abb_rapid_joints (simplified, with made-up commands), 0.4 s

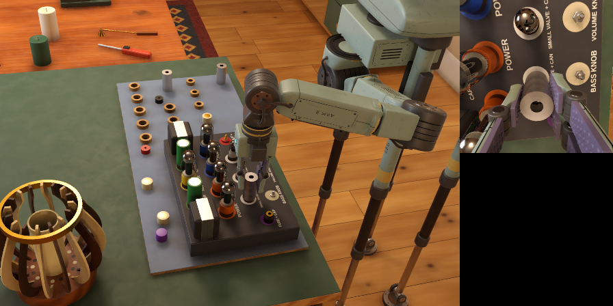R joints -96 105 72 106 70 102 83, 570 292 117, 0 0 -100, -99 12 0, 28. Torso joints 550. Base. Camera 881 1125 952, -22 -73 -65, -97 24 6
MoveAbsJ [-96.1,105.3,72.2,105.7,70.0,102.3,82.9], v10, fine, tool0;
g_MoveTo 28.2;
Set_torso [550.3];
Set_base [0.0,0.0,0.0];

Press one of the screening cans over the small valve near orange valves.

MoveAbsJ [-96.1,104.9,72.6,106.1,70.5,101.9,82.7], v10, fine, tool0;
g_MoveTo 0.7;
Set_base [-0.2,-0.1,0.0];
